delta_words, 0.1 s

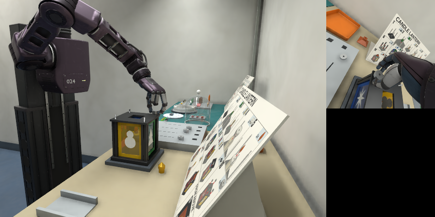R -22 151 708, 0 100 -1, 84 0 -54, 27, tips 12 18 104, 20 58 106, 5 58 106, -9 36 47, -18 35 43. Base. Camera 287, 0 20 98, 100 -2 0

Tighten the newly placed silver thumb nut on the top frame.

R left 1 near 1 ccw 29 open 1t500501500i500501500m500501500r500499502l500499503 B500500500
